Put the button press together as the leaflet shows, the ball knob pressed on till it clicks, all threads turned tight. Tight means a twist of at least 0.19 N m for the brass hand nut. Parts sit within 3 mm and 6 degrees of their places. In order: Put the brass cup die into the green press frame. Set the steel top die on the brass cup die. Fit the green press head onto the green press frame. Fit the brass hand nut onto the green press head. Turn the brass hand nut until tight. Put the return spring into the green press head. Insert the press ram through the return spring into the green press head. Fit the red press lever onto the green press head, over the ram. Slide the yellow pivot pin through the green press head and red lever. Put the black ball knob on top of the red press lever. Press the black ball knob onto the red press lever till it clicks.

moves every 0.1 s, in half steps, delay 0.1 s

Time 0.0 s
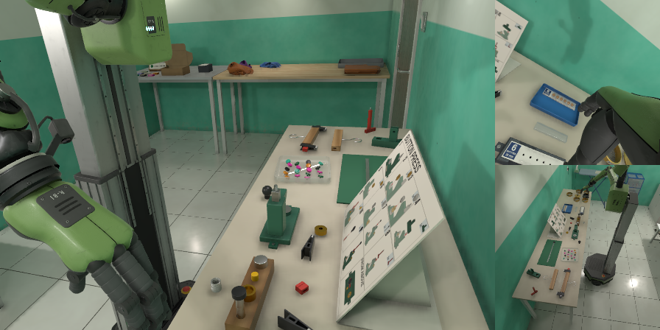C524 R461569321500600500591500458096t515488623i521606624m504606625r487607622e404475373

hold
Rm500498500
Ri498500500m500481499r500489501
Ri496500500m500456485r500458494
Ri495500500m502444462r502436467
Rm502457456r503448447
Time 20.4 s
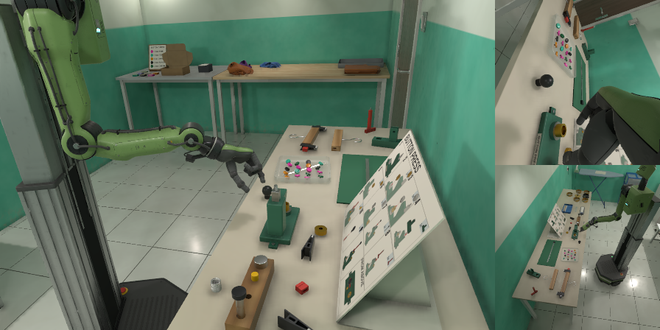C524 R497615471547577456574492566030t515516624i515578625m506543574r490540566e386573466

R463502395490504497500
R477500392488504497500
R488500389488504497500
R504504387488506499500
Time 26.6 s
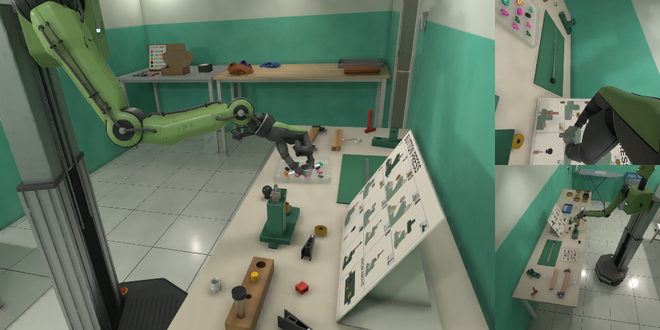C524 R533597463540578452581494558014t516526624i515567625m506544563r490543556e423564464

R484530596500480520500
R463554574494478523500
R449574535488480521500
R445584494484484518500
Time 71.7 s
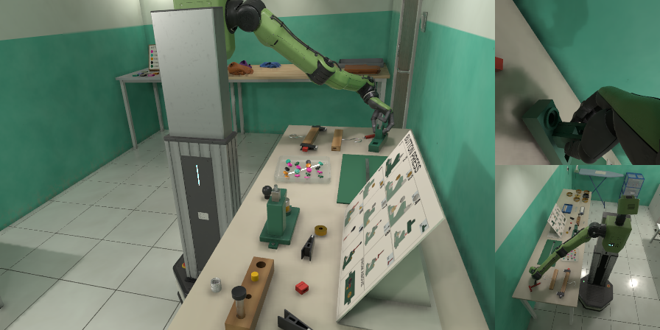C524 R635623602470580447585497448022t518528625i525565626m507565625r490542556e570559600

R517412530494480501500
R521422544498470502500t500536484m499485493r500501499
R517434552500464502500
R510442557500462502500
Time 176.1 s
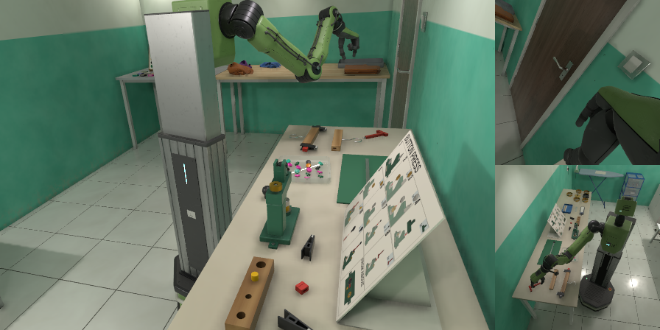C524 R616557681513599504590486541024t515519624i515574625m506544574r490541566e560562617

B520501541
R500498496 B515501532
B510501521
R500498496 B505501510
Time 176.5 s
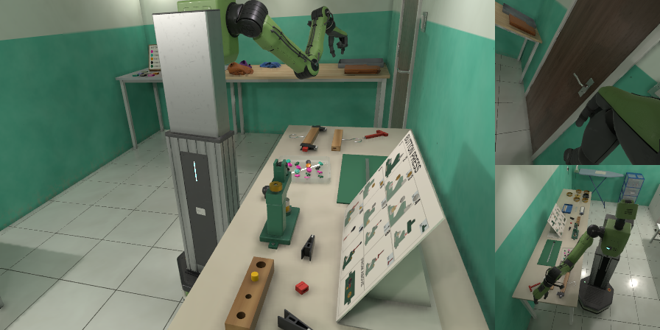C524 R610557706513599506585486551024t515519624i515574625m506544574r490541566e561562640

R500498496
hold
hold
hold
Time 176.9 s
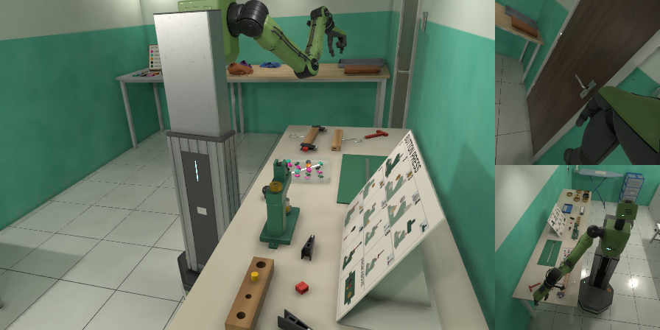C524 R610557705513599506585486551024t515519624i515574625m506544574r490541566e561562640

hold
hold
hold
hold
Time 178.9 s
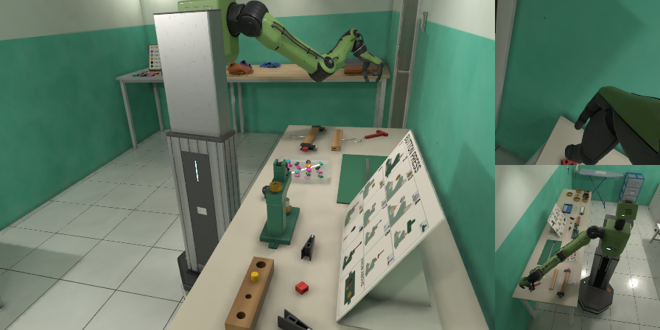C524 R644589661503600502593498464016t515525625i515568626m506543574r490541566e573561614

R505566435500538504500
R500568438498538504500
R494570438498538504500
R488572441498538502500
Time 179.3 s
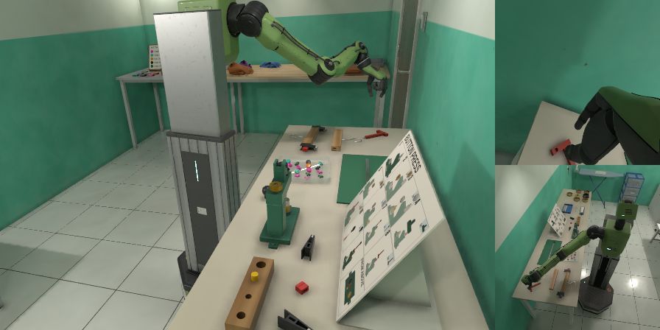C524 R645601650501600501582500442016t515525625i515568626m506543574r490541566e572562610

R482576444498538502500
R476576446498538502500
R468578447498538500500
R465578449498538498500
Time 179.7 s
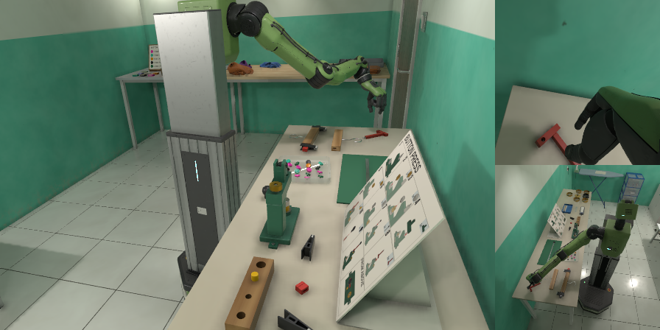C524 R640619637500600500560500420016t515525625i515568626m506543574r490541566e569566607

R459578454498538498500
R456574460498536500500
R463558472498526500500
R474538481498518500500
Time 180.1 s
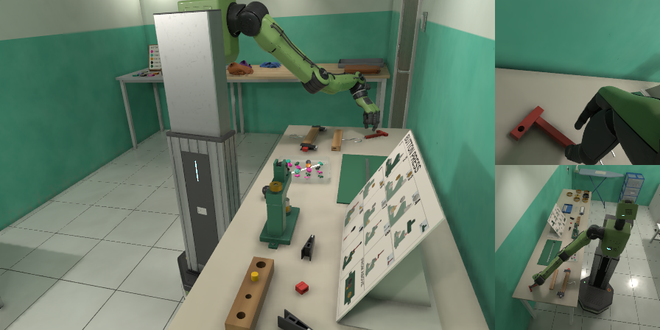C524 R632633629500600499540499408016t515525625i515568626m506543574r490541566e566570607

R487518489
hold
hold
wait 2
R500506502502500500500
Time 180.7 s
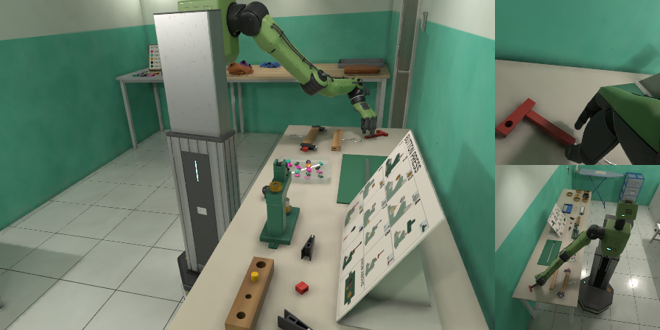C524 R630637627500600498535498406016t515525625i515568626m506543574r490541566e564571607

R502514504
R500520504504498500500
R500520502
R500514500502500500500
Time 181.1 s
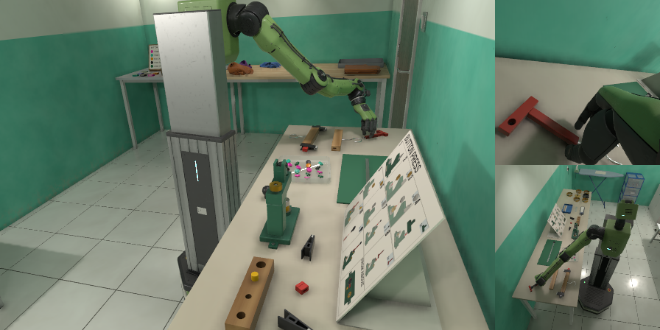C524 R630639628500600500536500407016t515525625i515568626m506543574r490541566e564572608

R500504500
hold
hold
Rt500507500i501494500
hold
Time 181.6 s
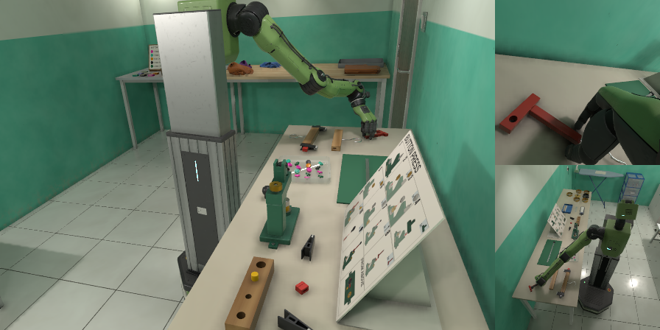C524 R630641628501600501535501407016t515525625i515568626m506543574r490541566e564572608

Ri501493500
Rt499505500i500493500
Rt499505500i500493500
Rt500505500i501492499
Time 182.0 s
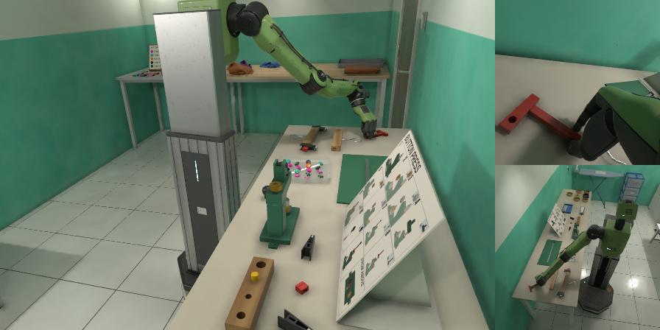C524 R630640628501600501535501406005t515532625i515562626m506543574r490541566e564572608

Rt500500499i501491499
Rt501504499i501493498
Rt501510497i502488496m500500497r500500498
Rt502517494i503486494r500500497
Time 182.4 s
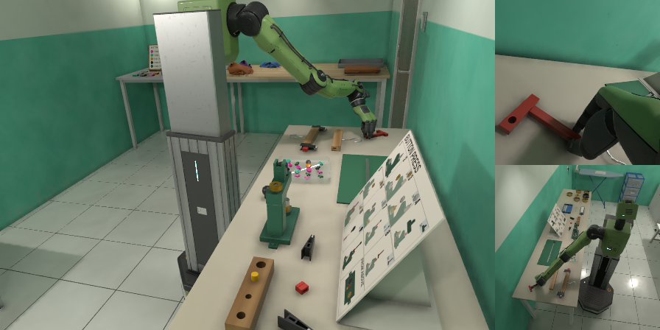C524 R630641627501600501535501406003t515532625i516558626m506543574r490541566e564572608

Rt502518494i503485494m500500497
Rm500500497r500500497
Rt501515495i502484494m500500497r500500497
Rm500500497
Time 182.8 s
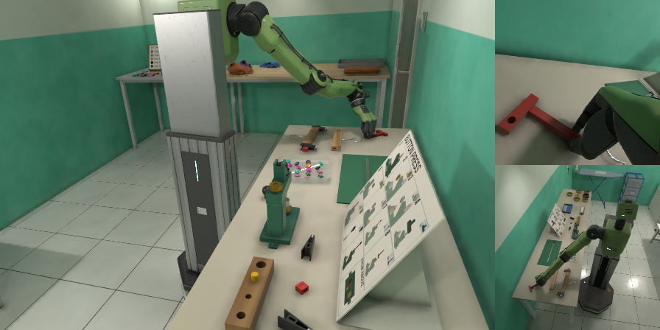C524 R630641628501600501535501406001t515534624i517558626m506544570r490541563e564572608

Rm500500497r500500497
R500496502
R502488502498500500500m500500497r500501497
R504474504
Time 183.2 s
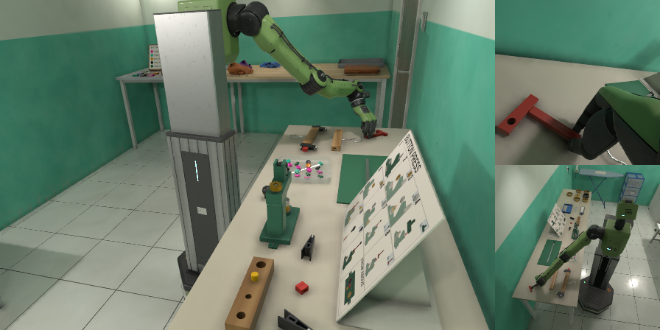C524 R630640628501600501536501407001t515534624i516558626m506544567r490541560e564572608

R509462505496500500500m500500497r500501498
R513456505496500502500
R517456506m500501498r500501498
R519458508
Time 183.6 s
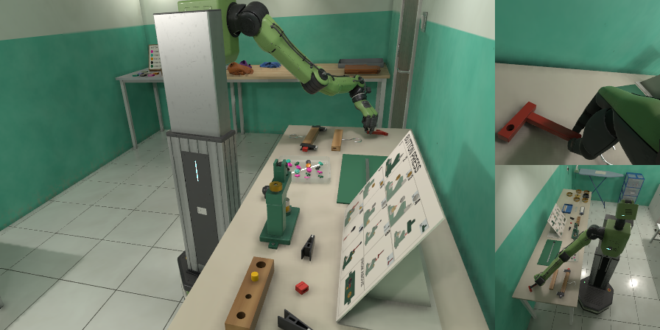C524 R632633628499600498536499407001t515534624i516558626m506544564r490542557e566569608

R521462508
R525464509502500500500
R527466511504500498500
R531468511506500495500
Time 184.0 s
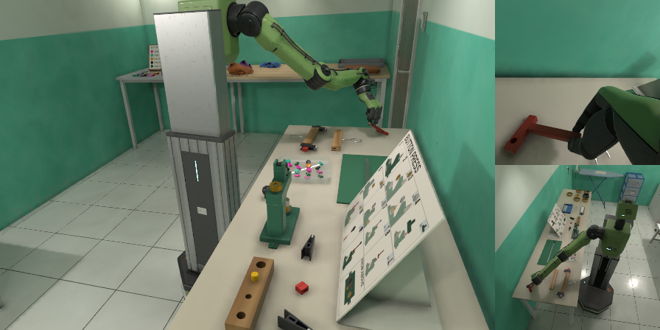C524 R637625630499600499535500407002t515534624i516558626m506545563r490543556e570565611

R531472511507498493500
R533476513509498491500
R535480512509500489500
R538484514511500489500
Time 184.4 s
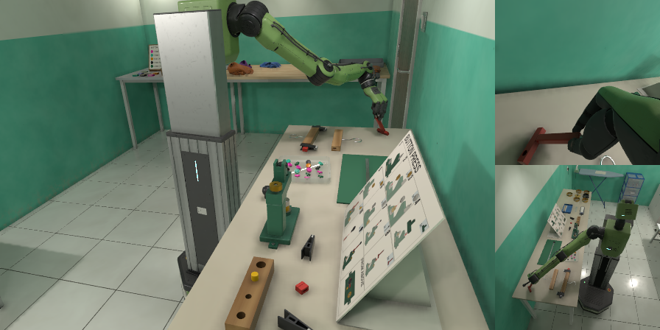C524 R644620633504600505536503407002t515534624i516558626m506545563r490543556e572562612

R535488512511498489500
R527482511509500491500
R513470507505508493500
R502462504502512498500
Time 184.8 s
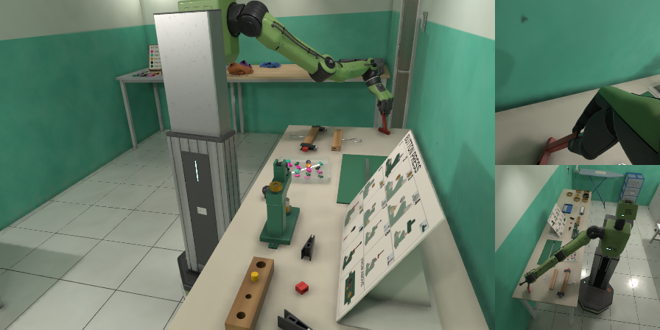C524 R651617635511599511536506407002t515534624i516558626m506545563r490543556e574559614

R498462502500512500500
R498472500500508500500
R500486500
hold
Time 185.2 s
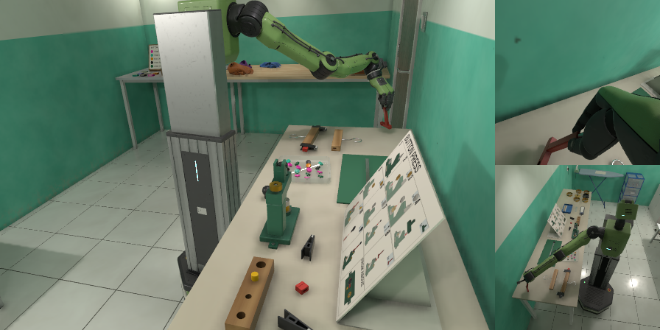C524 R651611636512599510530506405002t515534624i516558626m506545563r490543556e575558614

hold
hold
hold
hold
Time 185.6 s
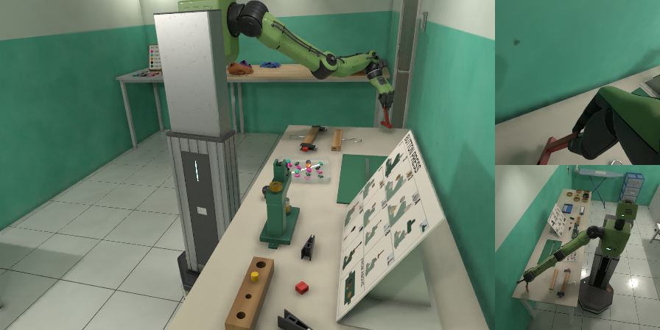C524 R651610636512599510529506405002t515534624i516558626m506545563r490543556e575557614

R498496500
hold
hold
hold
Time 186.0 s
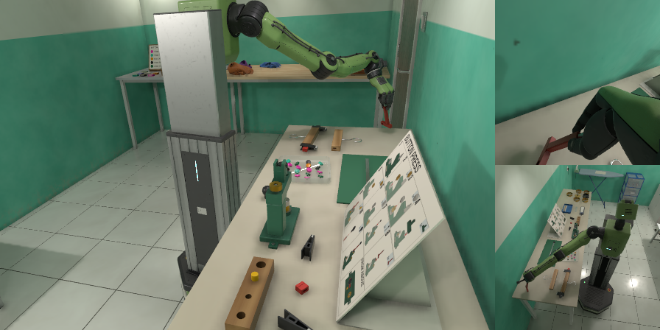C524 R651610636512599510529506405002t515534624i516558626m506545563r490543556e575558614

R500498500500496502500t503516495m500500499r500501500
R500498500498490504500
R500498500497482506500
R500498502495476507500
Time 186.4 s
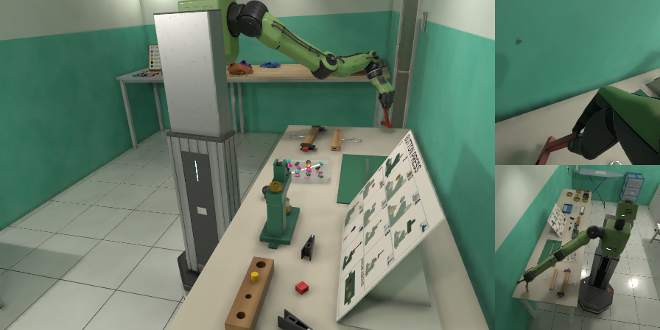C524 R651610635510599509533506406002t515534624i516558626m507545563r490543556e575558614

R502496502493472507500
R502496502493470509500
R500498502493472509500
R500500502493472507500
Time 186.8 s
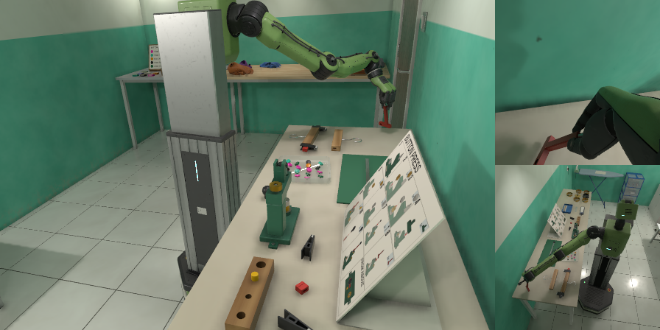C524 R651610635503600506549504413002t515534624i516558626m507545563r490543556e575558613

R500498502492470505500
R500498502492470505500
R500498502492472505500
R500498502492474505500
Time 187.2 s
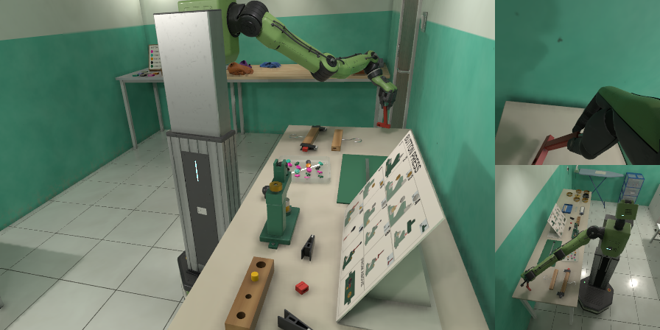C524 R651610636497600499568501427002t516534624i516558626m507545563r490543556e574559610

R500496504494480503500
R500498502496486502500
R500498500498492502500
hold
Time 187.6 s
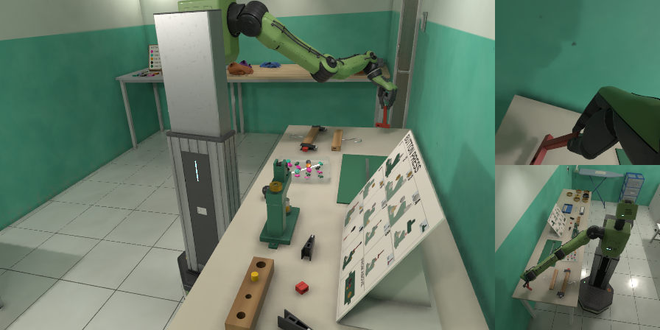C524 R651610636495600494577500436002t516534624i516558626m507545563r490543556e574560609

hold
hold
R497492506500494498500
R491482515500486496500
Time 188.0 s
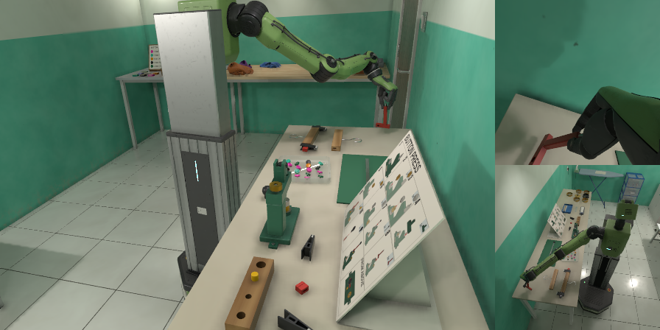C524 R651610636495600494578500437002t516534624i516558626m507545563r490543556e574560609

R483470526497478492500
R475460533497470490500
R465458536495464488500
R462460536495464490500
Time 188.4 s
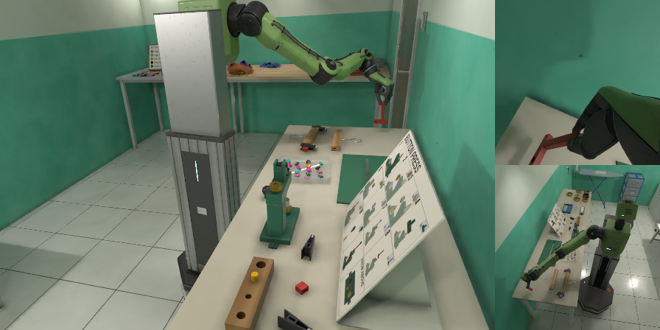C524 R648604641503600491587493452002t516534624i516558626m507545563r490543556e572563602

R465470530495472492500
R476480521498482496500
R487490511
hold
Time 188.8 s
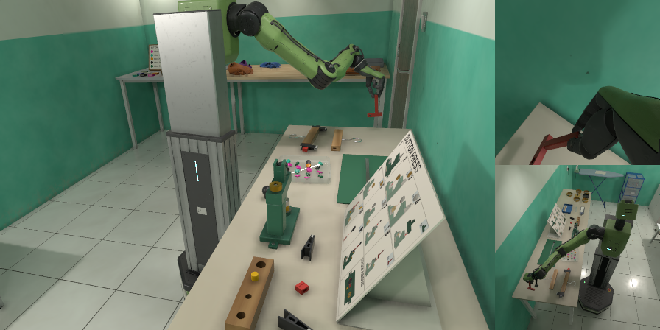C524 R642598646509599489594488469002t516534624i516558626m507545563r490543556e571564599

hold
hold
hold
Rt501516495
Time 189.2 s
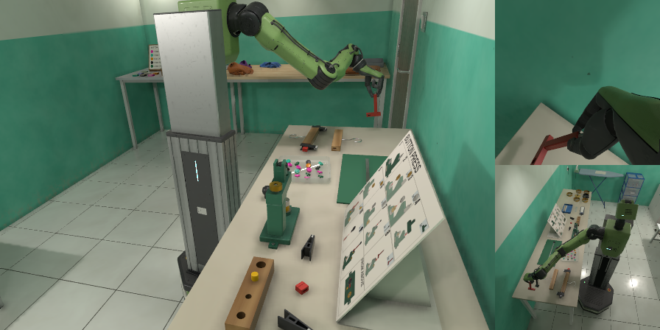C524 R642598646509599489594488469002t516534624i516558626m507545563r490543556e571564599

hold
R500498500
hold
R500498500
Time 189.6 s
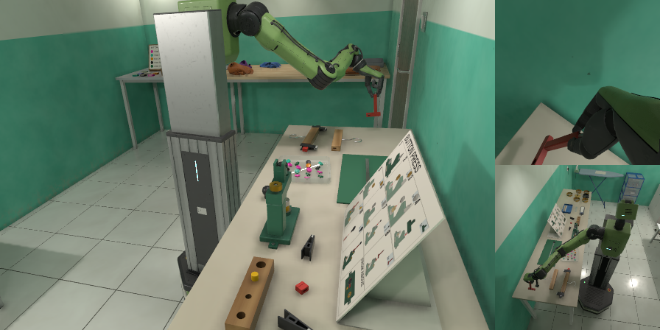C524 R642598646509599489594488469002t515534624i516558626m507545563r490543556e571564599

hold
hold
R500494502
R500484502e500486500
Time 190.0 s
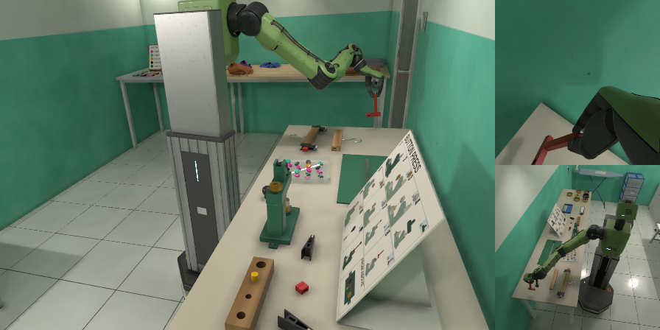C524 R642598646509599489594488469002t515534624i516558626m507545563r490543556e571564599

R498470500e500470498
R498454500e500458498
R498444498e502454500
R498444500e502452500
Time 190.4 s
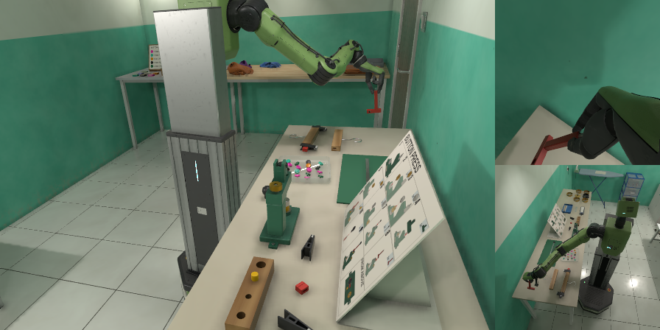C524 R642591646509599489594488469002t515534624i516558626m507545563r490543556e571557599

R498448500e500452500
R500452500e500454500
R500450500e500454498
R498452500e500454498
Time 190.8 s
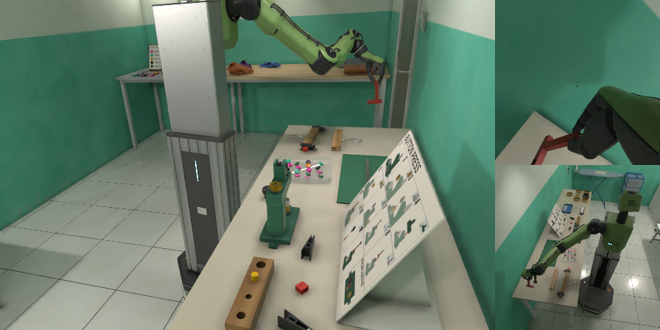C524 R642581646509599489594488469002t515534624i516558626m507545563r490543556e571546599

R498450500e500454498
R498454500e500454498
R500462500e498456498
R500476500e498470498
